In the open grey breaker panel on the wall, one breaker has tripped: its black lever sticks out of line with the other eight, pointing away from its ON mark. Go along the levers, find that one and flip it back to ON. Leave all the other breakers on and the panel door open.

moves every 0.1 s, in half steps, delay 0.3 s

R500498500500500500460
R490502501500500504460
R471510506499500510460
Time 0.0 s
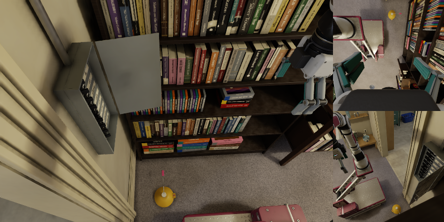C554 R579596335500600500494500600120e568565254

R447518512499500516460
R426524516498500524460
R412530517500500528460
R404534518499500532460
R400534518499500534468
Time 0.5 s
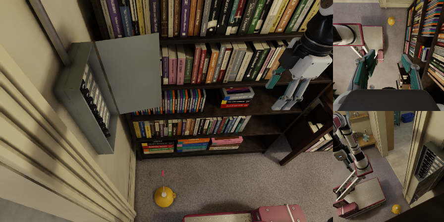C554 R570599337491600499494501600063e568565255

R400534518497500534500
R398532516497500532500
R398534516499502534500
R399534514499502534500
R399532512499500534500
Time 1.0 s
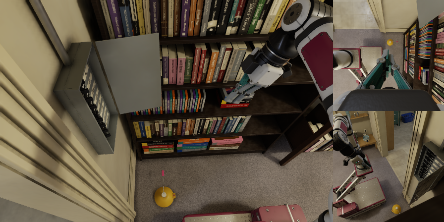C554 R544609342463593497493501600000e566565257

R397534512499500534500
R399534510499500534500
R399534510499500534500
R399534508499502534500
R399532506499502534500
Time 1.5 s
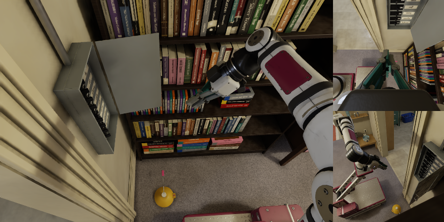C554 R516619346437578495494501600000e562566262

R399532506499502534500
R397534504499500532500
R398534502499500532500
R400532500499502532500
R402532498500502528500
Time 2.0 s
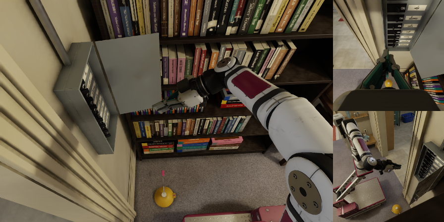C554 R488629348417555494494501600000e557568269

R406532496501502518500
R418528497501502508500
R434522497
R452514496
R474506496
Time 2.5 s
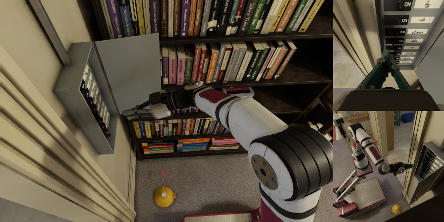C554 R461638348407535494494500600000e548574280

R490500497
R500496500
hold
hold
hold
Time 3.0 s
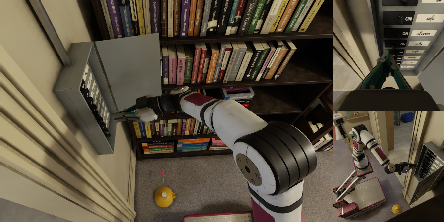C554 R452641348406534494494500600000e542577283

hold
R502494498
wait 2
R498498498
R483500493
R463506489500498502500
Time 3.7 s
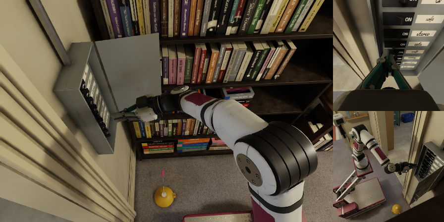C554 R452641348406534495494500600000e542577282

R449510488
R449510490
R456508492
R468508499
R479504506
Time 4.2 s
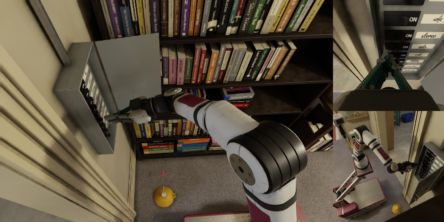C554 R445643346406534494493500600000e539578284

R487502513
R495498518
R499498518
R500496520
R501496516
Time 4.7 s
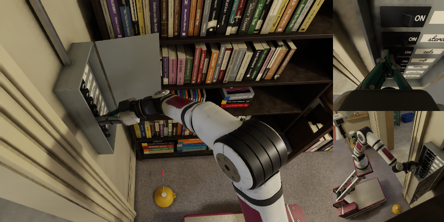C554 R436645347406534493493500600000e534582287

hold
hold
hold
R518490495
R539484493
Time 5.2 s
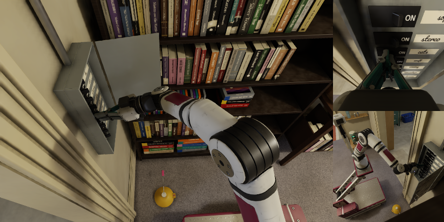C554 R436645351406534494493500600000e534584289

R562474497500502498500
R576468500500500498540
R586464501500500500540
R588466503500500500540
R580468504500500500540
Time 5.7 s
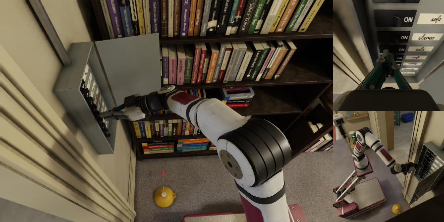C554 R443643351406534494494500600000e538580286

R564474503500498500540
R544482500500498500540
R528488500500498500540
R512492499500498500532
hold
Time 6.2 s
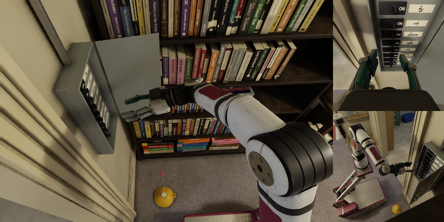C554 R465635352406534495494500600064e548575281

hold
hold
hold
hold
hold
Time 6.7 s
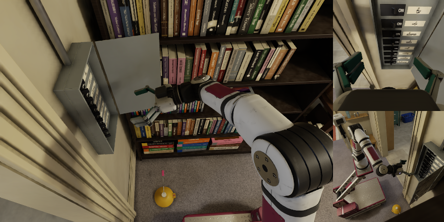C554 R468634352406534494493500600120e549574281

hold
hold
hold
hold
hold
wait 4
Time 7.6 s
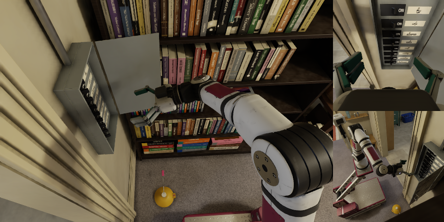C554 R468634352406534494493500600120e549574281

hold
hold
hold
hold
hold
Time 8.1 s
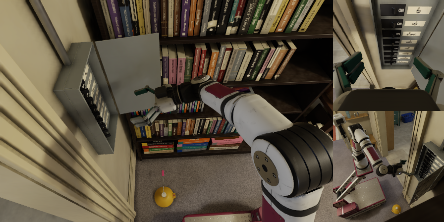C554 R468634352406534494493500600120e549574281

done
